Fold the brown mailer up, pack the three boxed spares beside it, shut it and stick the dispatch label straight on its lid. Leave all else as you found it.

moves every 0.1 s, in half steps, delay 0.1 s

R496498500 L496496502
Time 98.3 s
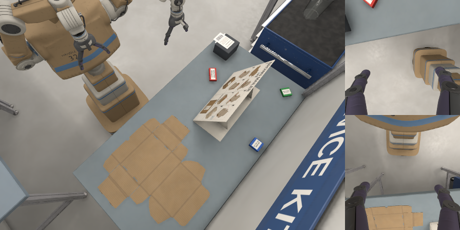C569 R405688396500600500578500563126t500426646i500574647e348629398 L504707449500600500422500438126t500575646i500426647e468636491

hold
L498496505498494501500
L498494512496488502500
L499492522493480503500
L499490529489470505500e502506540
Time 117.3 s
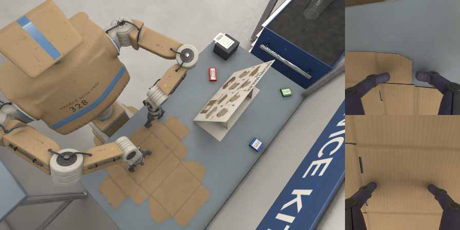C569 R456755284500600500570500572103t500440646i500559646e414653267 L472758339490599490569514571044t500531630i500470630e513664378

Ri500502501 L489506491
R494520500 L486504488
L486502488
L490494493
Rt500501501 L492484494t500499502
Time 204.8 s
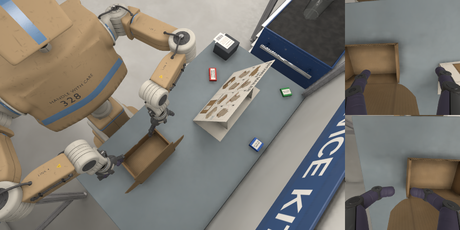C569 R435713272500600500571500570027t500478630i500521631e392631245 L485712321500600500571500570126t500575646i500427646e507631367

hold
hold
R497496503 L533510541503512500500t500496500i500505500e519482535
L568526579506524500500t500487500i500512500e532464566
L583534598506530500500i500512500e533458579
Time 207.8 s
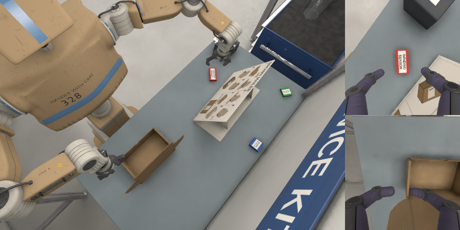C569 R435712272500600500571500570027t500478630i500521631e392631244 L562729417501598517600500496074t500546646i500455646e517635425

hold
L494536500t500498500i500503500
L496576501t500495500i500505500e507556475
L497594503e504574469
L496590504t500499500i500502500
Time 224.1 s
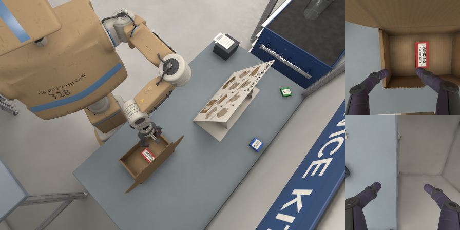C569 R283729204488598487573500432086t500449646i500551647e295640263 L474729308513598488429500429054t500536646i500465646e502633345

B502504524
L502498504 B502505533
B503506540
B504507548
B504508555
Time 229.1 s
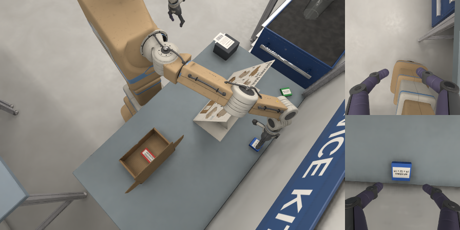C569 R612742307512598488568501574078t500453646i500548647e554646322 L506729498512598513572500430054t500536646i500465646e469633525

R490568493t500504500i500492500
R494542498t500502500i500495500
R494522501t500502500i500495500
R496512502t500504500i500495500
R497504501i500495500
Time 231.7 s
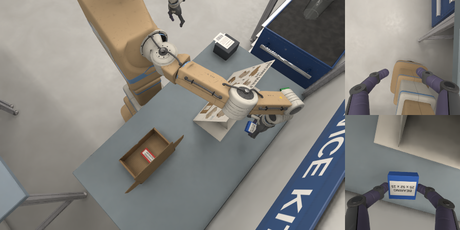C569 R598728321494600506545497589051t500466646i500534646e551638316 L506729497512598513572500430054t500536646i500465646e469633525

hold
hold
R496494502
R497496505
hold
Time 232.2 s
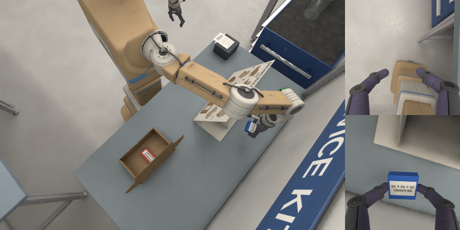C569 R598728321494600507545497589051t500466646i500534646e552638317 L506729497512598513572500430054t500536646i500465646e469633525

hold
hold
R496494499 B499500496
B493499483
B484498466
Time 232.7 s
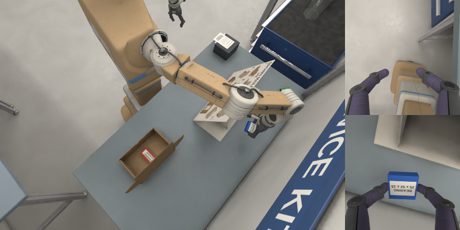C569 R597728320494600507546497589051t500466646i500534646e551638316 L506729497512598513571500430054t500536646i500465646e469633525

B476497450
B472497440
B470496437
B472496440
B475497447
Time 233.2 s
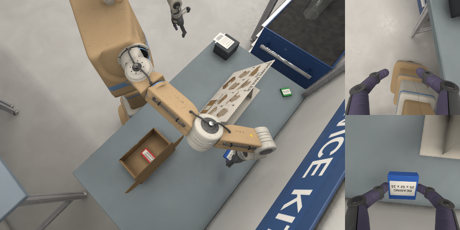C569 R560728280496600508564497577051t500466646i500534646e514638287 L510729473515598510554500416054t500536646i500465646e481633508

B482498462
B491499480
B497500490
B499499488
B499499479
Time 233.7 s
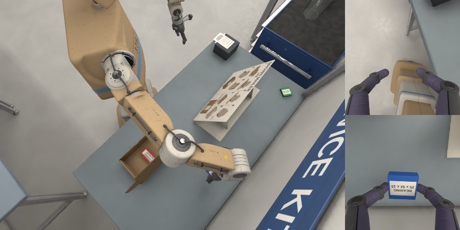C569 R546727269496600508570497571051t500466646i500534646e501638279 L512729465515598508547500412054t500536646i500465646e484633503

B498498469
B498498459
B497497450
B497497441
B496497435
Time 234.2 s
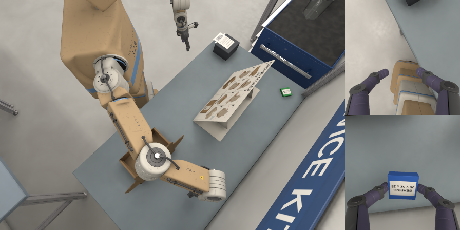C569 R523728252497600509580497560051t500466646i500534646e483638270 L519729451517598506533500406054t500536646i500465646e496633493

B495496430
B495495425
B495496421
B495496418
B495496417
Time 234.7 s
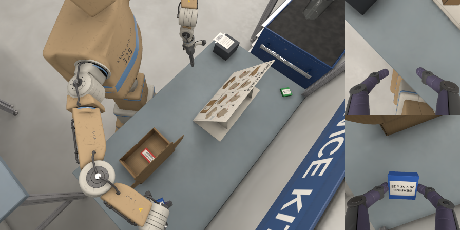C569 R477728230500600509593497536051t500466646i500534646e444638259 L526729423518598501506500400054t500536646i500465646e515633471

B495495420
B495495423
B495496427
B495497430
B496497437
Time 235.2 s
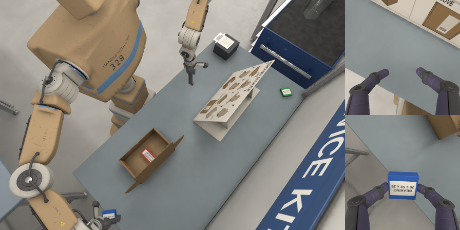C569 R419728222503600509600497506051t500466646i500534646e392638260 L526729390517598496475500403054t500536646i500465646e531633436

B497497446
B497497454
B498498464
B498499473
B499499484
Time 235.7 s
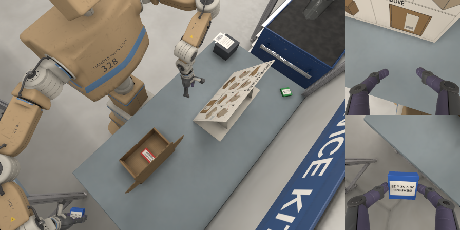C569 R390728225504600508599497490051t500466646i500534646e369638266 L521729374516598493460500408054t500536646i500465646e534633418

hold
hold
hold
hold
hold
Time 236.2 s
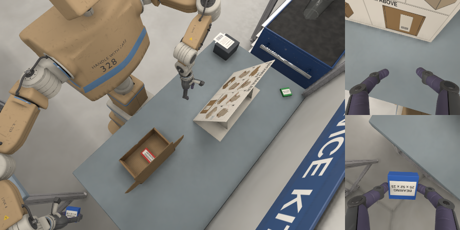C569 R388728225504600508599497489051t500466646i500534646e367638267 L521729373516598493459500409054t500536646i500465646e534633417

R520498520498476497500
R541500535498450494500
R550502540500442493500
R552504541498440491500
R550506540497442492500
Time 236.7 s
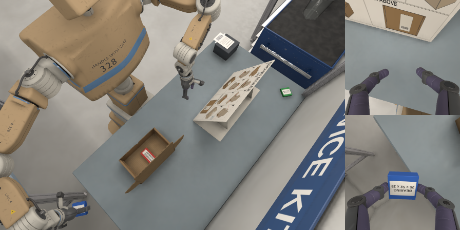C569 R398729232505599509596492528051t500466646i500534646e366638267 L521729373516598493459500409054t500536646i500465646e534633417

R547506540497442492500
R545510541498440491500
R544510542498440491500
R543508548497440492500
R540500550497442492500
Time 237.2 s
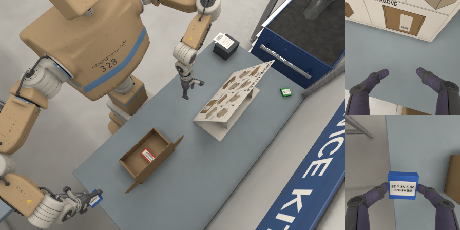C569 R410733242507599509566488574051t500466646i500534646e367639267 L521729373516598493459500409054t500536646i500465646e534633417

R536492553498442491500e508492497
R534486552497442490500e504488499
R534484552496442491500
R534484552496442491500
R537484550496442491500
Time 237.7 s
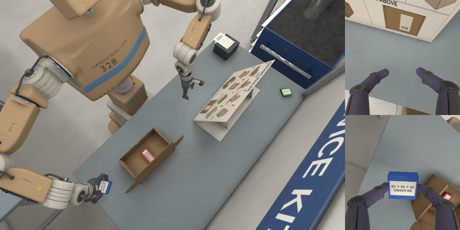C569 R419731254509599510522488597051t500466646i500534646e368637267 L521729373516598493459500409054t500536646i500465646e534633417

R538484549496440491500
R540486548497442492500
R543486548496440491500
R544488547496440491500
R543488545496442491500e538488494
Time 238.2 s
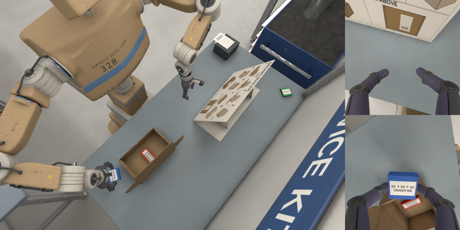C569 R431728268511599512462493592051t500466646i500534646e375635266 L521729373516598493459500409054t500536646i500465646e534633417

R546490546494442492500e545488494
R548492542494446492500e552490496
R550498538496466495500e555496497
R551502535499486496500e558500502
R553506528
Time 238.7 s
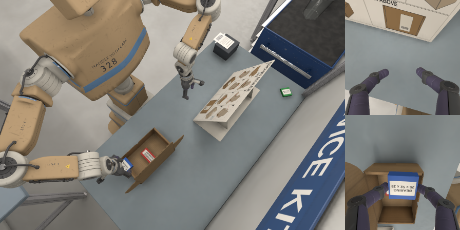C569 R443727277512599512431499572051t500466646i500534646e385633265 L521729373516598493459500409054t500536646i500465646e534633417

R551510522
R531506515500500500500
R510500507
hold
hold
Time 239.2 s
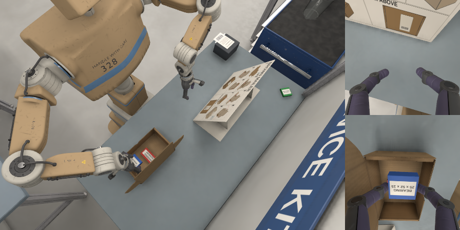C569 R451730280512598513430499571051t500466646i500534646e395634265 L521729373516598493459500409054t500536646i500465646e534633417

hold
hold
R498496501
R496496501
R496496501
hold
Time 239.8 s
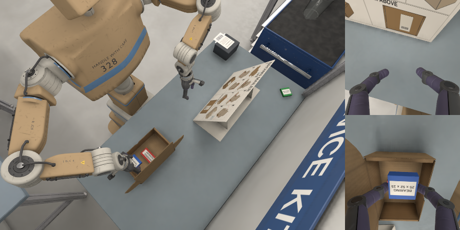C569 R451730280512598513430500572051t500466646i500534646e395634265 L521729373516598493459500409054t500536646i500465646e534633417

hold
R503532498
R506570495
R505586496
R503584500
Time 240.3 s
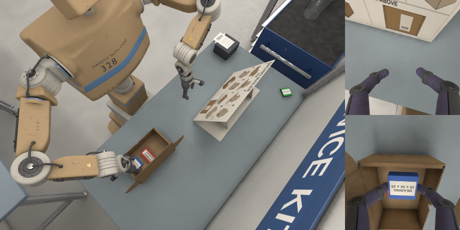C569 R452740279512598513430499571051t500466646i500534646e397639265 L521729373516598493459500409054t500536646i500465646e534633417

R500564503
R498540504
R500522503
R500512503t500508498i500489498
Rt500503500i500496500
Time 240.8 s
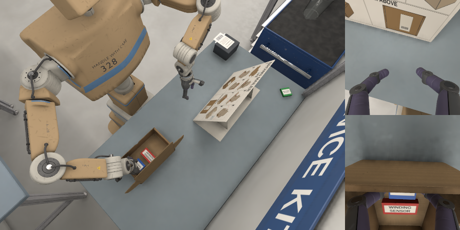C569 R452753279512598513430499571051t500466646i500534646e402648267 L521729373516598493459500409054t500536646i500465646e534633417

Rt500499500i500501500
Rt500497500i500503500
Rt500495500i500505500
Rt500492500i500506500
Rt500495500i500504500
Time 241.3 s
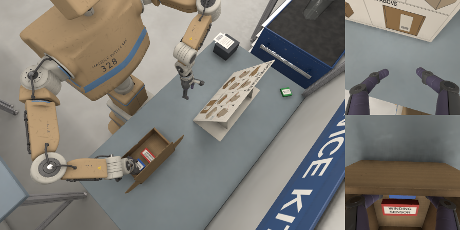C569 R452754279512598513430500571061t500461646i500539647e402649267 L521729373516598493459500409054t500536646i500465646e534633417

hold
R498494501
R498476501
R498454504e495468496
R499432506
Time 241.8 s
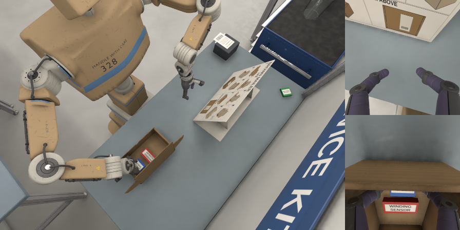C569 R452749279513598513430500572066t500458646i500541647e400645266 L521729373516598493459500409054t500536646i500465646e534633417

R498418507
R496408508
R494414509
R495446506
hold
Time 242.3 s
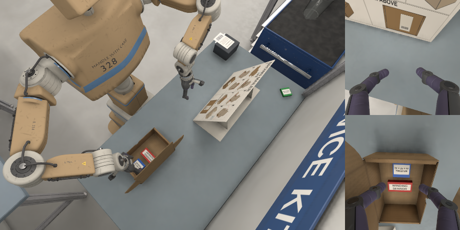C569 R451730280513598512430501572066t500458646i500541647e395636265 L521729373516598493459500409054t500536646i500465646e534633417

R498496504
hold
hold
R489494533 L498498504496476501500t500506500i500494500
R478494561 L498496504488452501500t500514500i500486500
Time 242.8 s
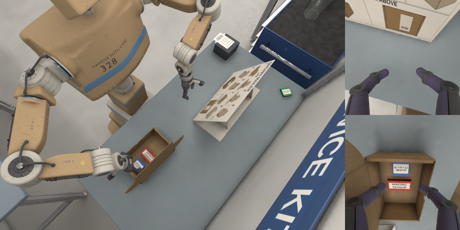C569 R450730282512598513430500571066t500458646i500541647e394635265 L521729373516598493465499406056t500536646i500464646e534633417

R472494573 L498496504487442502500
R473494567 L498498504487442502500t500509500
R484494542 L498498504487442502500e496490495
R493496518e506494501 L498496504487442502500
L500496503487442502500
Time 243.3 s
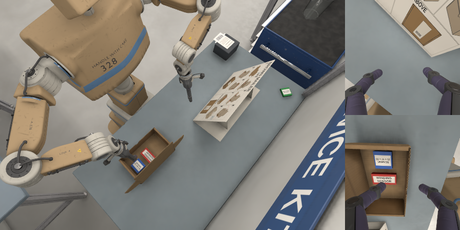C569 R445729294513598512430500572066t500458646i500541647e393635265 L521729373519598490518487403082t500550646i500451646e534633417

L498498504487444502500
L498498504485444503500
L498496504485444503500e499498498
L498496504486444505500e495484494
L498498504486444505500
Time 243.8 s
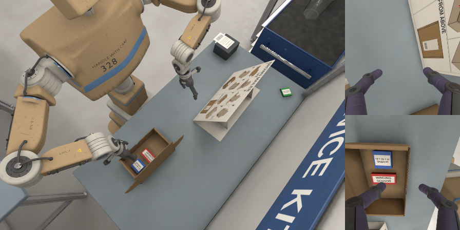C569 R445729295512598513430500572066t500458646i500541647e394634265 L521729373521597488560478423082t500550646i500451646e534635417

L497496502484442505500
L498498504484444505500
L500496503484442505500
L498498504485442506500e498490497
L498498504485444506500
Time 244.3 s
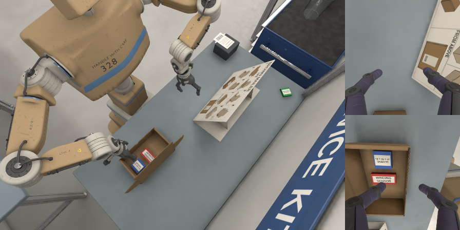C569 R445729295512598513430500571066t500458646i500541647e394634265 L520729373523596486593474474082t500550646i500451646e534634417

L498496504485446506500
L498496504484444505500
L498496504484444505500e499502498
L498498504482444506500e498492497
L500498503482444509500e496488495
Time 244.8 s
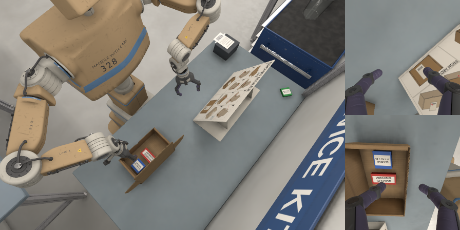C569 R445729294512598513430500571066t500458646i500541647e394634265 L520728373526595484594479527082t500550646i500451646e534634416

L500496503482444509500
L498496504482444509500
L498496504483444507500
L498498504483446507500
L498498504485454506500e498494497
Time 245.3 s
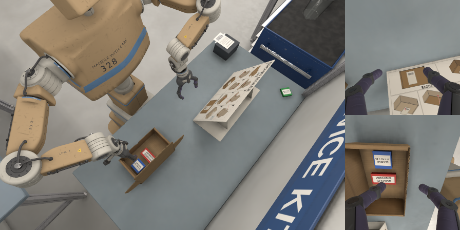C569 R445729294512598513430500571066t500458646i500541647e394634265 L520728373527595482569494572082t500550646i500451646e534635417

L498498504486464505500e495484494
L498496504492480503500
hold
hold
L500496503
hold
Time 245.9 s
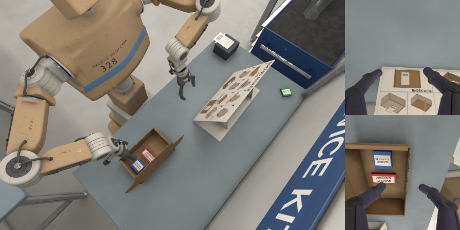C569 R445729294512598513430500571066t500458646i500541647e394634265 L520728373528594481556500583082t500550646i500451646e533632416

hold
hold
B499502497
B498508489
B496517478
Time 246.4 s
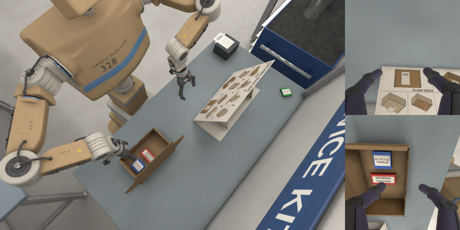C569 R444729295513598513431499573066t500458646i500541647e392634267 L520728373528594481557500582082t500550646i500451646e534632416

B495527467
B493536457
B492544447
R501496504 B491549440
B490556431
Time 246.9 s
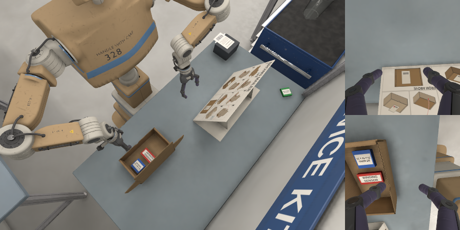C569 R436729311515598510444500583066t500458646i500541647e381634292 L524728375524594477570500571082t500550646i500451646e545632415

B490560427
B490563424
B489566420
B489566420
B490563424
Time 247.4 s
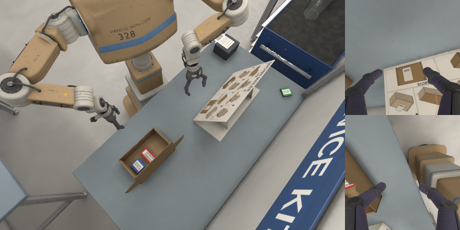C569 R430729340517598506470500595066t500458646i500541647e370634337 L532728377516594471587500549082t500550646i500451646e563632409

B490561426
B490556432
B491551438
B492544447
B493535457
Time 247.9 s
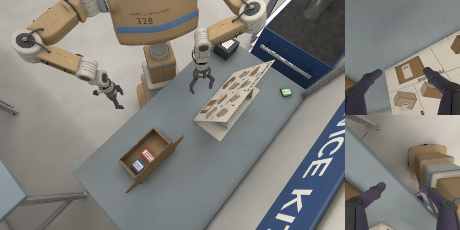C569 R431729365518598501494500600066t500458646i500541647e372634377 L539728377509594468596500526082t500550646i500451646e576632400

B494528466
B496518478
B498509490
hold
hold
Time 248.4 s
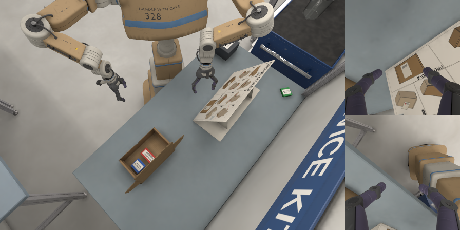C569 R432729373518598500501500600066t500458646i500541647e374634388 L541728376506594467598500519082t500550646i500451646e580632397

hold
hold
hold
L526454486
L550412467
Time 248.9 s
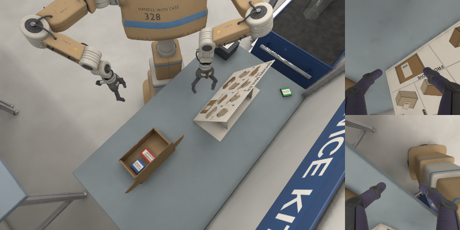C569 R432729373518598500501500600066t500458646i500541647e374634388 L542724375507594467598500519082t500550646i500451646e582630398

L558394463
L563394461
L565394461e551436550
L565398461e536430552
L565402459e527440549
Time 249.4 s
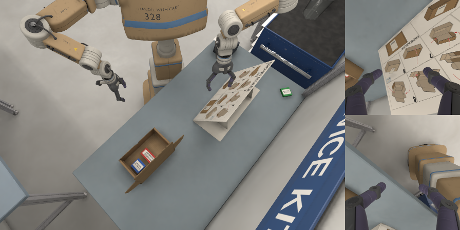C569 R432729373518598500501500600066t500458646i500541647e374634388 L558697364506594467598500519082t500550646i500451646e597611411

L569404458e524456542
L578410453e519470535
L583424450e509480522
L590450439498500500500e501494506
L591484433
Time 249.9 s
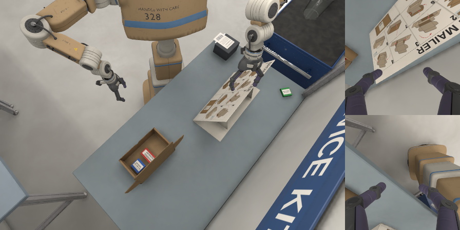C569 R432729373518598500501500600066t500458646i500541647e374634388 L577677352506594467598501519082t500550646i500451646e601604419

L587526433
L581562438
L571584448
L567596460
L567602474
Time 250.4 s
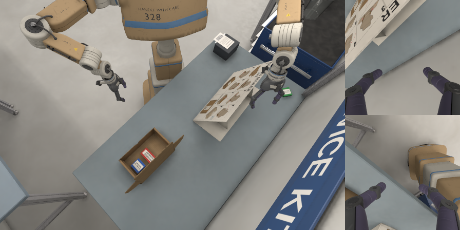C569 R432729373518598500501500600066t500458646i500541647e374634388 L598689335505594467598501519082t500550646i500451646e600612413

L569602486
L576602504
L580594520e526576504
L585582541e537568520
L588572558498500498500e545554533
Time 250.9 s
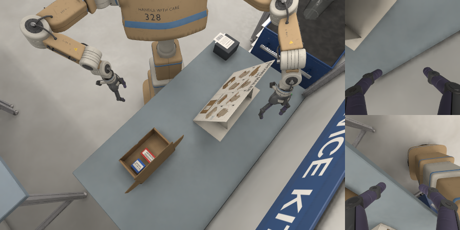C569 R432729373518598500501500600066t500458646i500541647e374635388 L618715334506594467598501519082t500550646i500451646e603631410

L588556570e550532544
L585544580
L583530590
L581520593
L578512597
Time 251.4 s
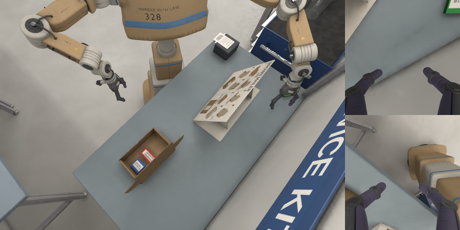C569 R432729373518598500501500600066t500458646i500541647e374634388 L644729356507594466598500519082t500550646i500451646e620639428

L577506603
L573500602
L573496606e527510571
L569492604
L565490601
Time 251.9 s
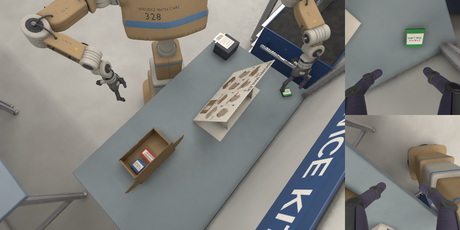C569 R432729373518598500501500600066t500458646i500541647e374634388 L663730380507594466598500519082t500550646i500451646e628640444

L539492565
hold
L498496502
hold
L498502500t500495500i500504500
